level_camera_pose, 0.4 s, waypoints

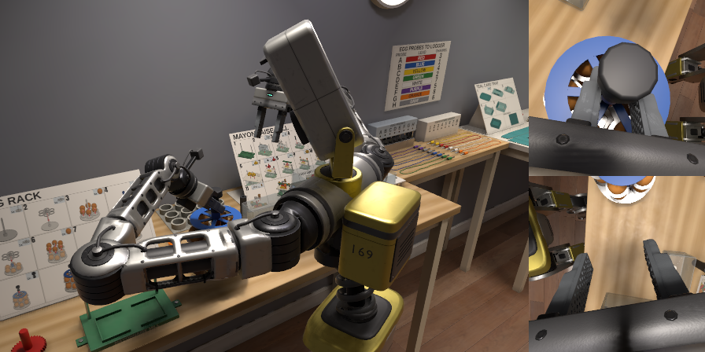R 8 345 1034, -21 94 -26, -78 0 62, 51. L -125 501 922, 47 71 52, 74 0 -67, 25. Base. Camera 1617, 0 41 91, 100 0 0
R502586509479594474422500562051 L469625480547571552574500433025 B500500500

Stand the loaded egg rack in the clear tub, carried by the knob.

R502586508479594474422500562051 L474615470540571558582500443000
